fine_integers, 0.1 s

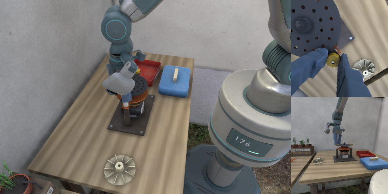R 348 -424 169, 2 5 -100, 57 82 5, 24. Base. Camera 711 -124 620, -61 -38 -69, -52 85 0
34785,-42353,16924,9358,29880,786,2396,0,0,0

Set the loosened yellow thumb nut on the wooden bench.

34332,-42116,16977,2880,31252,814,0,-2,-7,1
